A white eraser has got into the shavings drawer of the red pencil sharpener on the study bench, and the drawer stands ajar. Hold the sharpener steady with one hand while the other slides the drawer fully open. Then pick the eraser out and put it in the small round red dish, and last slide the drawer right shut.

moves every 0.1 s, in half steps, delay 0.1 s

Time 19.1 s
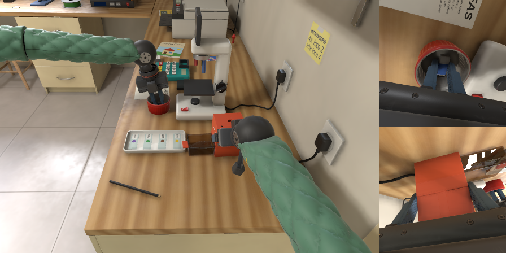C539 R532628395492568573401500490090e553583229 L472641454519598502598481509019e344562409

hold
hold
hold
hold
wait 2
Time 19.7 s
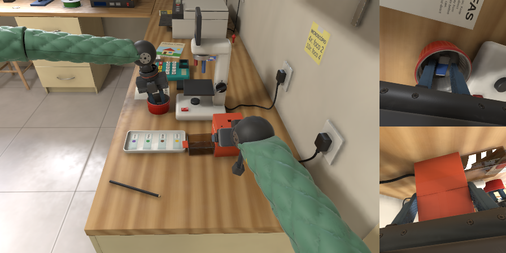C539 R532628395492568573401500489090e553583229 L472641454519598502598481510029e344563409

L497494497
hold
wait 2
L497480497
L495460497
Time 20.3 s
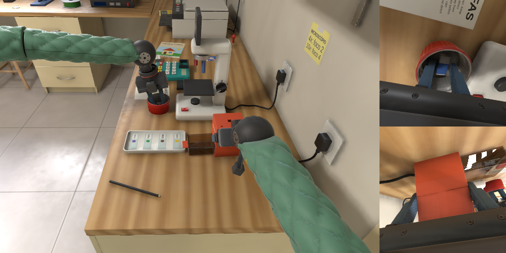C539 R532628395492568573401500490090e553583229 L472641454519598502598481510029e343562409

L493430495
Re494508515 L495414484502500499495e504472499
L505422452502500496500e500476500
L515446419501500494489e500486500
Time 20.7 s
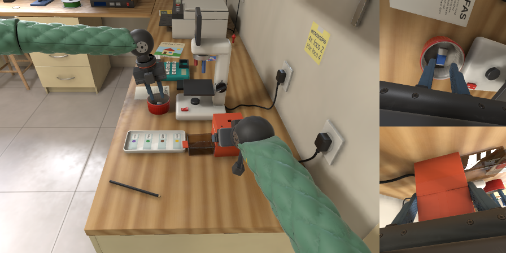C539 R532628395492568573401500490090e553583229 L471627452520598503597480510029e339556409

L524476399500500490500
L528492391500500487494e503504500
L530502387500500487500
L531500385502500486496
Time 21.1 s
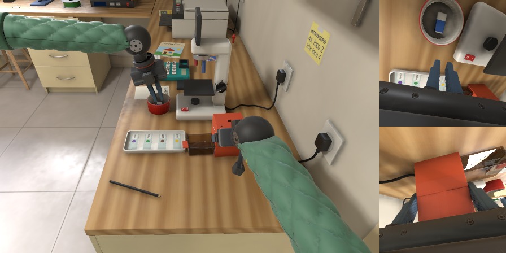C539 R532628395492568573401500490090e553583229 L476623432527596503596473510012e336555409

L531500385502500486500
L530502384502500486494e516512500
L530508387500500487500e526510500
Re494510512 L529520395500500487500e531518501
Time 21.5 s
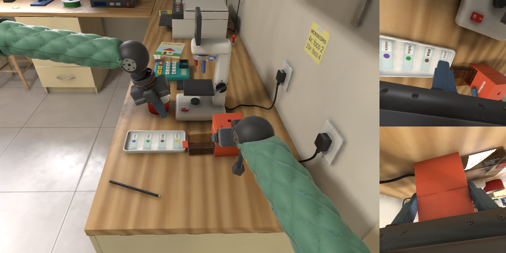C539 R532628395492568573401500489090e553583229 L482624409536593505593463509000e337556409

L527546425500502490500e534534501
L522568457499502493500e536542500
L526564484
L536546497
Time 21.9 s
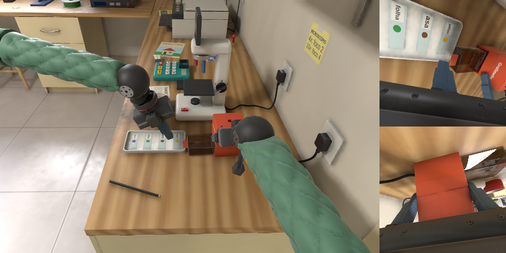C539 R532628395492568573401500489090e553583229 L488635396542591504590458509000e342562409

L551516503
L557506503
L561498502
L561498502
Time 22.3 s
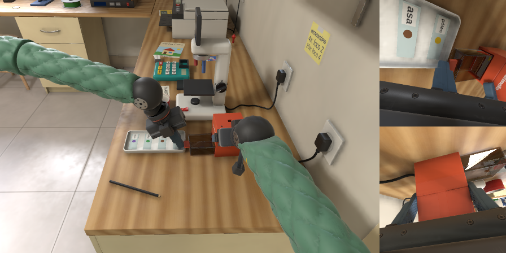C539 R532628395492568573401500489090e553583229 L498639397542591504590458509000e353564408

L562498504
L559498504e571510487
L551498503
L537496501
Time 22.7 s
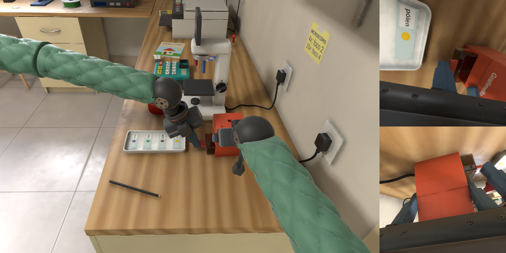C539 R533628395492568573401500489090e553583229 L511639398542591504590458509000e364564406

L521496501
L507496499
hold
hold
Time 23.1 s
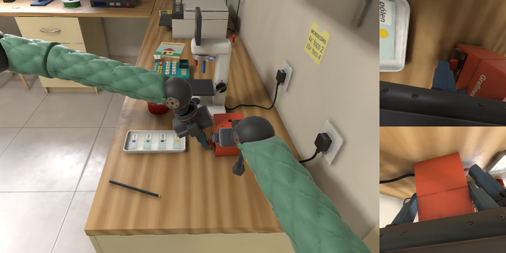C539 R533628395493568573401500490090e553583229 L515639398542591504590458509000e367565405

R496496498500498500520 L485488497
R496494495 L465476495500500500518
R497486487 L444456494
R498474476500500500500 L433438493500500500540e445478511
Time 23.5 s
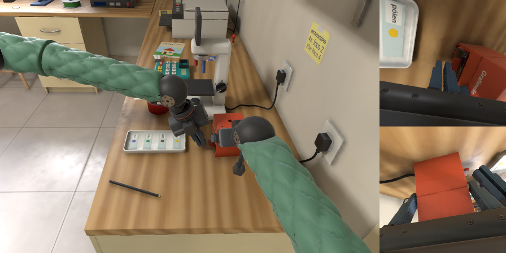C539 R533627394492568573401500489110e553582228 L509636398542591504590458509018e361563407

R502458458 L425418493500500500529
R501446443 L427410492500500500532
R493434434 L434412491e443466505
R477428436 L443420492500500500513e456470502
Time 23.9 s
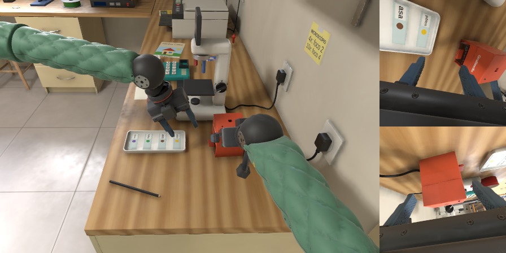C539 R533617383492568573401500490110e557578218 L494619396543590505590457509070e345555409

R461434452 L457438494e467478501
R448446467 L469458497
R453462483 L485480497
R468474489
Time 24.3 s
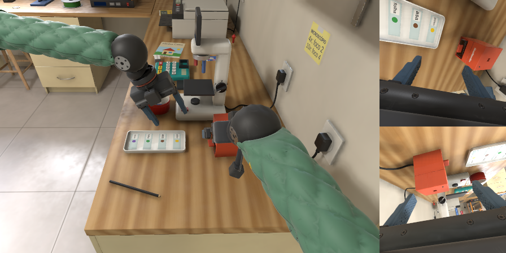C539 R524606376492568573401500490110e558573213 L488609395543590505590457509080e339551409

R482488494
hold
R497496497
hold
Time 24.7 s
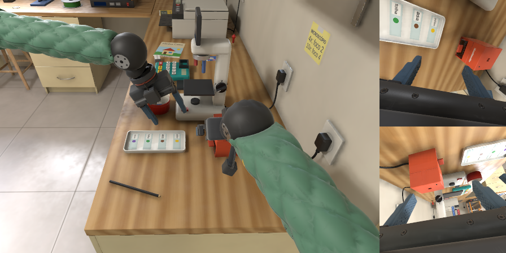C539 R522605376492568573401500489110e558572213 L488610396542590505590457509080e339551409

hold
hold
hold
hold
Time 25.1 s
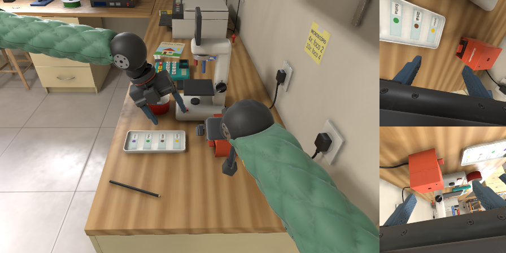C539 R522604376492568573401500489110e558572213 L487609396542590505590457509080e338551409

hold
hold
hold
hold
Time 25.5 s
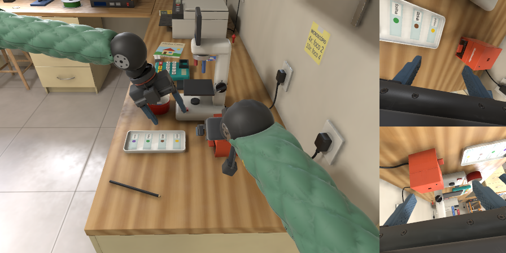C539 R522605376492568573401500489110e558572213 L487609396542590505590457509080e338551409

done
